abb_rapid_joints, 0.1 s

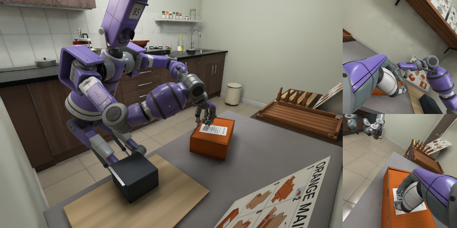R joints 95 25 -43 81 74 -83 -19, 598 -60 866, -9 3 -100, 48 88 -1, 21, tips 15 29 124, 21 64 125, 4 65 126, -12 66 122. L joints 103 70 -85 126 -18 0 168, 482 55 957, -6 -96 -26, -99 9 -12, 6, tips 15 -32 125, 15 -61 125, 7 -44 74, -10 -40 67. Torso joints 307. Base. Camera 744 -757 1238, -35 83 -43, 92 39 0
T_ROB_R: MoveAbsJ [95.3,25.3,-43.1,81.3,74.2,-83.3,-19.5], vmax, fine, tool0;
T_ROB_R: g_MoveTo 20.7;
T_ROB_R: Set_thumb [14.9,29.1,124.3];
T_ROB_R: Set_index [20.7,64.3,125.5];
T_ROB_R: Set_middle [4.0,65.2,125.6];
T_ROB_R: Set_ring [-12.4,65.5,121.9];
T_ROB_L: MoveAbsJ [102.6,70.2,-84.6,125.7,-17.5,0.1,168.4], vmax, fine, tool0;
T_ROB_L: g_MoveTo 5.7;
T_ROB_L: Set_thumb [14.8,-31.8,124.6];
T_ROB_L: Set_index [15.4,-61.1,125.2];
T_ROB_L: Set_middle [6.5,-43.7,74.3];
T_ROB_L: Set_ring [-10.3,-39.7,66.5];
Set_torso [307.4];
Set_base [0.0,0.0,0.0];

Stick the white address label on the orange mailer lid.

T_ROB_R: MoveAbsJ [93.9,25.3,-43.3,81.0,73.7,-82.1,-20.3], vmax, fine, tool0;
T_ROB_R: Set_thumb [15.0,28.9,124.3];
T_ROB_R: Set_index [20.7,63.6,124.9];
T_ROB_R: Set_middle [4.0,64.9,125.4];
T_ROB_R: Set_ring [-12.4,65.6,122.0];
T_ROB_L: g_MoveTo 5.8;
T_ROB_L: Set_thumb [15.5,-31.8,124.7];
T_ROB_L: Set_index [15.0,-61.2,125.2];
T_ROB_L: Set_middle [6.5,-43.7,74.0];
T_ROB_L: Set_ring [-9.5,-40.2,66.7];
Set_base [-0.1,0.1,0.0];
